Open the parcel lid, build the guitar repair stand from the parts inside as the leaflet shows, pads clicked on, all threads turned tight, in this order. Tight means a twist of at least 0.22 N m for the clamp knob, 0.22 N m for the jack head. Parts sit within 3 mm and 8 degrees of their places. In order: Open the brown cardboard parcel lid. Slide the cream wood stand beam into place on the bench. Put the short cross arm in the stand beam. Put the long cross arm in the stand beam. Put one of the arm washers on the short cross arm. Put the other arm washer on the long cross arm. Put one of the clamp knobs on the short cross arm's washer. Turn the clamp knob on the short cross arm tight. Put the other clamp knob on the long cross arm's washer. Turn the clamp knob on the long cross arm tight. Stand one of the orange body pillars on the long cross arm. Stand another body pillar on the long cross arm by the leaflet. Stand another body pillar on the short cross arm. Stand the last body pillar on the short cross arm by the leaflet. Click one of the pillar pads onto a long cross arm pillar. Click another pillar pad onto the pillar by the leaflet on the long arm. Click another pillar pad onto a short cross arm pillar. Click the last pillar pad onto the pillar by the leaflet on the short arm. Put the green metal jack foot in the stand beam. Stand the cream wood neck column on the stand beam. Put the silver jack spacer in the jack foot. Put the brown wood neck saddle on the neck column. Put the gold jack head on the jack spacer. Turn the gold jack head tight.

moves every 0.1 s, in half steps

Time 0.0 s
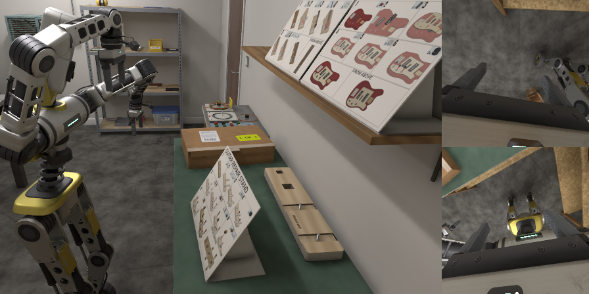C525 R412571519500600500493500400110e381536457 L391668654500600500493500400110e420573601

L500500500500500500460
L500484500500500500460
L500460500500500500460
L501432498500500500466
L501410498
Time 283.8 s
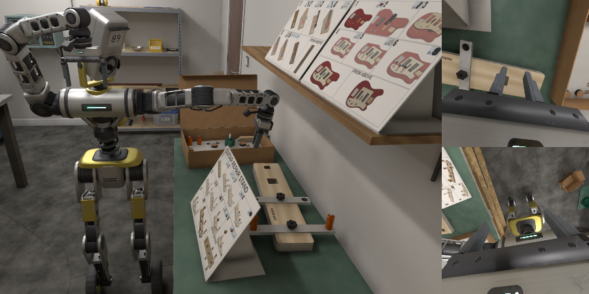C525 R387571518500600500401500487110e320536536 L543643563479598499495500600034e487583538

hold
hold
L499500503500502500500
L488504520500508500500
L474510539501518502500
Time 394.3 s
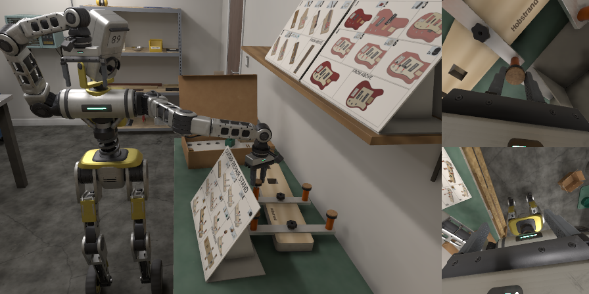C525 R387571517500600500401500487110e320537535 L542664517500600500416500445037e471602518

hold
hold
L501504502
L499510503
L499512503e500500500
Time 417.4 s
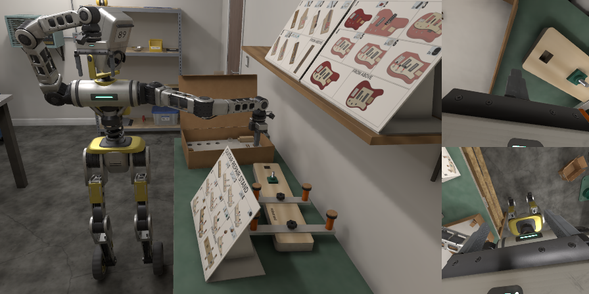C525 R382571557500600500401500487110e315536574 L551663608500600500535500406000e486606577

hold
hold
hold
L499502528505496493500
L498504558509494484500
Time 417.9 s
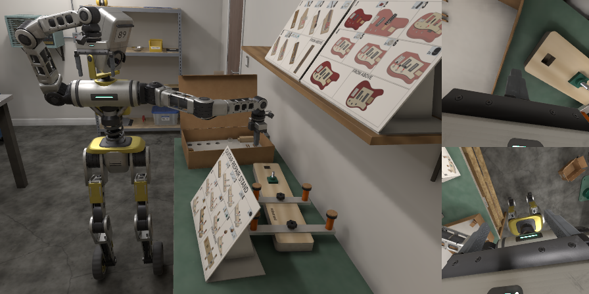C525 R382571556500600500401500487110e315536575 L551664612503600503537501407000e486606577

L497506586513490477500
L495508603514488472500
L495506612516488471500
L496506614518488470500
L496506614518486470500
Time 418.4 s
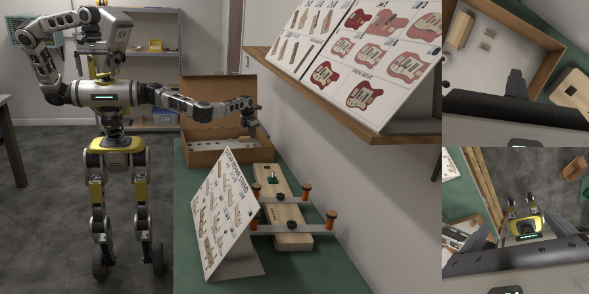C525 R382571557500600500401500487110e315536575 L549666640528594518547503412000e485612577

L495506615518486470500e514510522
L495504615517488468500e517508527
L494504613515488469500
L494502613516486471500
L494502606517488472500
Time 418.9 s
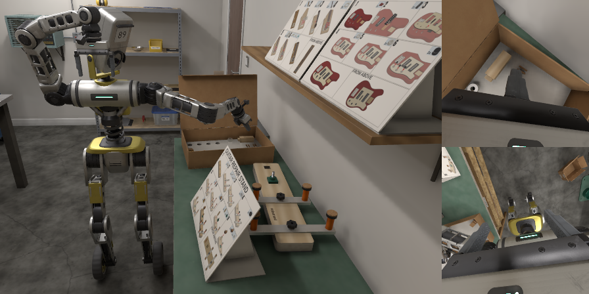C525 R382571557500600500401500487110e315536575 L547667671549579537558501419000e489615585

L495502587514490476500
L495500562509492484500
L498500533504496491500
hold
L500500500
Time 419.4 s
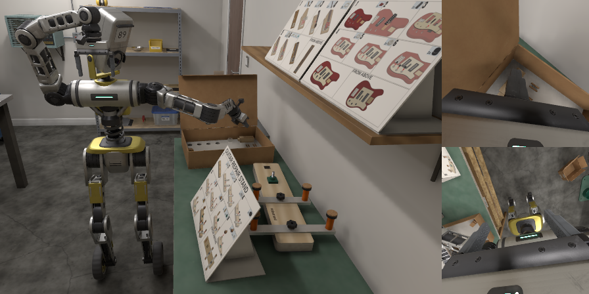C525 R382571557500600500401500487110e315536575 L546667683556571543562500421000e492618592

hold
hold
hold
L501502497
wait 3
L500524500
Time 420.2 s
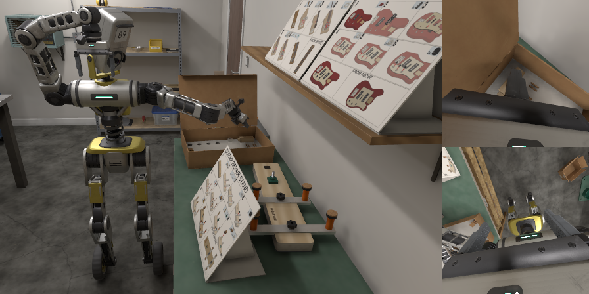C525 R382571557500600500401500487110e315536575 L546668682556571543562500421000e492618591

L500546500
L502550499
L500544500
L500536500
L500526500
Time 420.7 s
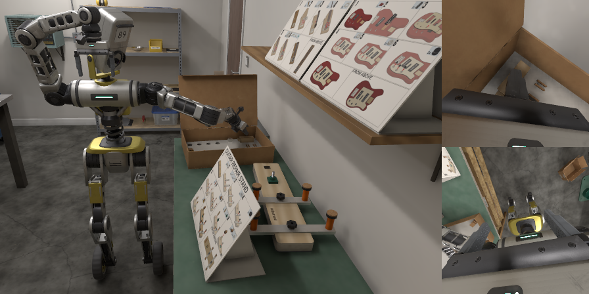C525 R382571557500600500401500487110e315536575 L547680682556571543562500421000e492620593

L500518500
L499514498
L497510490
L494506481
L492506473500500500500
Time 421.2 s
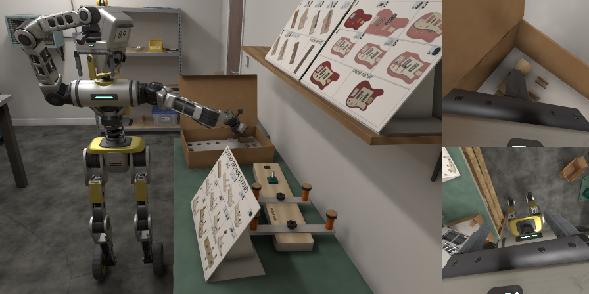C525 R382571557500600500401500487110e315536575 L546682680556570544562500421000e491622592

L490506469
L483506473
L477506479
L473506485
L471506489
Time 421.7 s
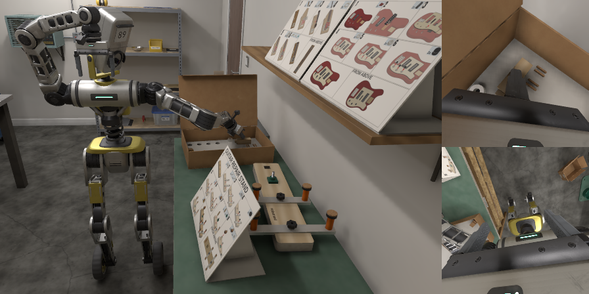C525 R382571557500600500401500487110e315536575 L540682675556570544562500422000e488623585

L470506491
L470506491
L468506492
L470506491
L469506490
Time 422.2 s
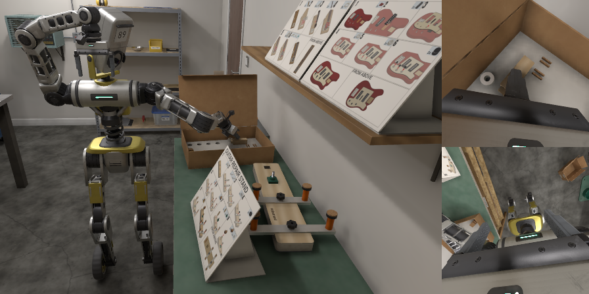C525 R382571557500600500401500487110e315536575 L533682673556570544562500421000e485625581

L469506485
L468506483
L471506480
L471506477
L472506479
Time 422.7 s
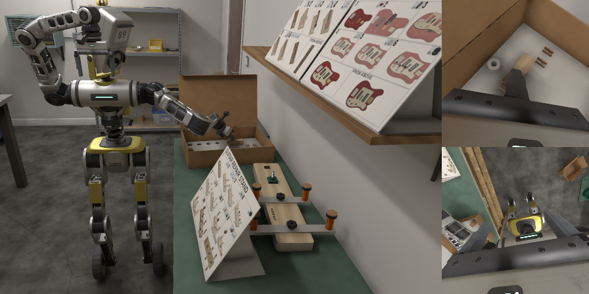C525 R382571557500600500401500487110e315536575 L525682668556570544562500421000e481626576

L482506485
L494506494
hold
hold
L499490498
L499474498
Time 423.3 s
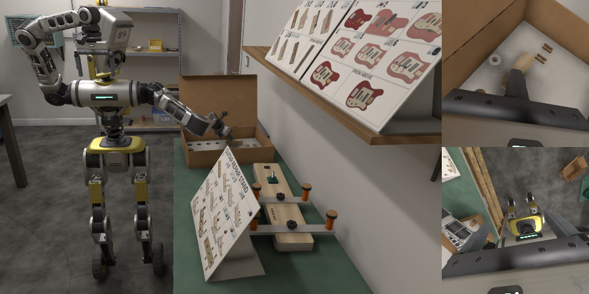C525 R382571557500600500401500487110e315536575 L523680667556571544562500421000e479626574

L500466500
L500470500
L500482500e504484500
hold
hold
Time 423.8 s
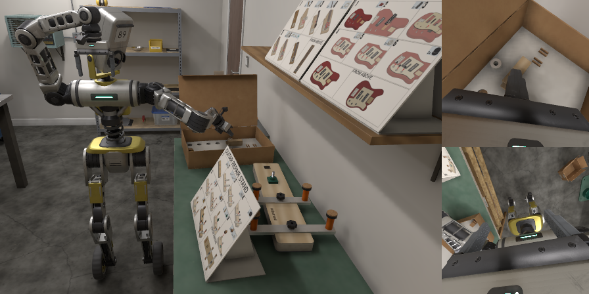C525 R382571557500600500401500487110e315536575 L523675667556571544562500421000e480621573

hold
hold
L500498500
L501498502
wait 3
L500474500500500500539
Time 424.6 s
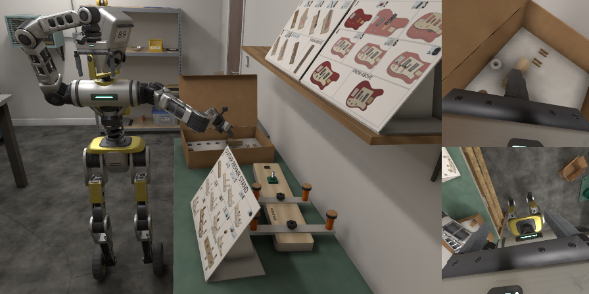C525 R382571557500600500401500487110e315536575 L523674667556571544562500421000e480621574

L498450501500502500500
L498458501500516500500
L503478501500530500500
L503490501500536500500
L502498499500538500500
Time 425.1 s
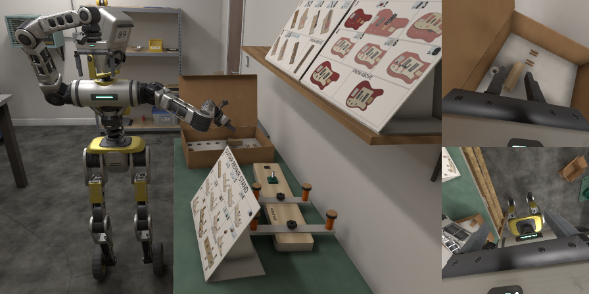C525 R382571557500600500401500487110e315536575 L524666667564571531543500410039e483622577

L499502498500536500500
L500504500500534500500
L500504500500528500500
L500502500498522501500
hold
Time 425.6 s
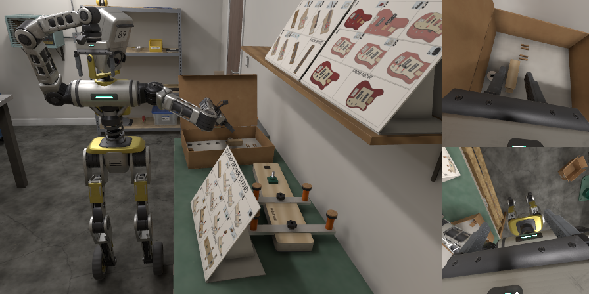C525 R382571557500600500401500487110e315536575 L524667667569571513518500402039e488625588

hold
L499500498500500500500
hold
L500504500
L500522500
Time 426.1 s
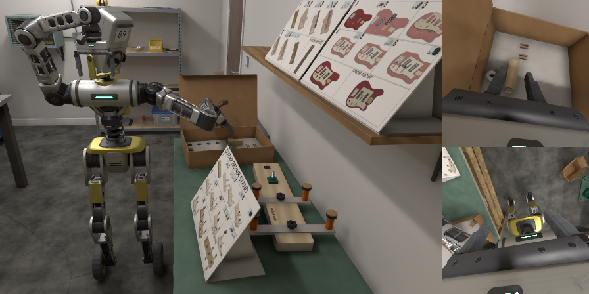C525 R382571557500600500401500487110e315536575 L523668667569571512518500402039e489625588

L500544500502500499500
L500562500
L500570500e504504511
L500560500
L499546498500500500500
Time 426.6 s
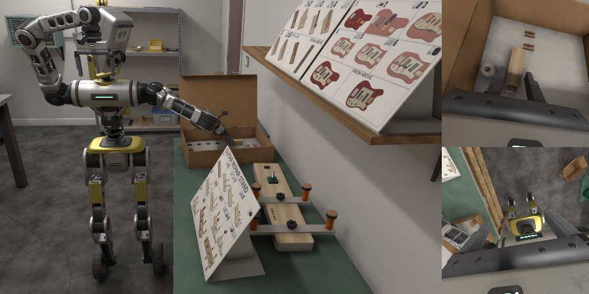C525 R382571557500600500401500487110e315536575 L524684667570570513518500402039e489626590

L498532501
L498524501
L500512500
hold
hold
hold
